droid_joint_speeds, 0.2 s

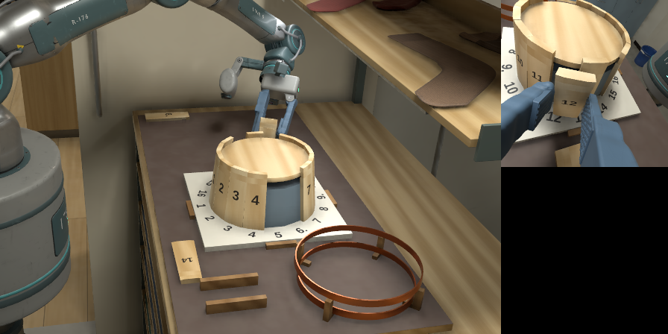R joints -28 66 58 -29 101 -33, 584 164 118, -34 -72 -60, -92 39 5, 37. Torso joints 247. Base. Camera 332 -1103 701, 16 87 -46, 99 -16 5

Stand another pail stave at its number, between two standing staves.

[0.06, 0.11, -0.23, 0.01, 0.03, 0.14, 0.70, 0.000, 0.000, 0.000, 0.00]
